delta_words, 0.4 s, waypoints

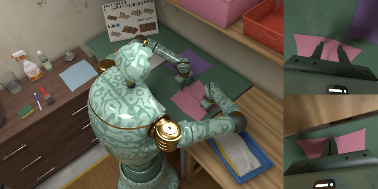R 237 1223 778, -1 100 2, -81 1 -58, 2. L 111 1205 964, 3 100 -3, 82 -1 58, 45. Base. Camera 1237, -11 79 61, 99 14 0

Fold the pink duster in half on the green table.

R left 2 up 5 near 2 tipaway 0 close 1 L left 1 down 5 B500500500
